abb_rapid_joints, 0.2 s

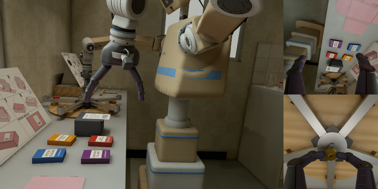R joints 98 18 -122 43 -73 26 28, 517 -329 882, -1 0 -100, 1 100 0, 22, tips 0 -20 129, 0 19 130. L joints 158 80 -137 124 -84 28 -30, 290 394 1018, 9 -30 -95, 96 28 0, 126, tips 0 75 146, 0 -74 147. Torso joints 494. Base. Camera 260 897 1125, -8 -98 -19, -100 7 6
T_ROB_R: MoveAbsJ [97.6,17.9,-122.0,43.3,-73.1,26.0,27.9], vmax, fine, tool0;
T_ROB_R: g_MoveTo 21.9;
T_ROB_R: Set_thumb [0.0,-19.6,129.4];
T_ROB_R: Set_index [0.0,19.0,129.7];
T_ROB_L: MoveAbsJ [157.6,79.8,-136.8,123.5,-84.4,28.0,-29.8], vmax, fine, tool0;
T_ROB_L: g_MoveTo 126.1;
T_ROB_L: Set_thumb [0.0,74.6,146.0];
T_ROB_L: Set_index [0.0,-74.1,146.6];
Set_torso [493.6];
Set_base [0.0,0.0,0.0];

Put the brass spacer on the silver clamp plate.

T_ROB_R: MoveAbsJ [96.4,15.5,-123.3,40.0,-72.0,27.2,27.3], vmax, fine, tool0;
T_ROB_R: g_MoveTo 7.4;
T_ROB_R: Set_thumb [0.0,-4.0,119.9];
T_ROB_R: Set_index [0.0,-4.6,115.1];
T_ROB_L: MoveAbsJ [157.7,79.9,-136.8,123.6,-84.4,28.1,-29.8], vmax, fine, tool0;
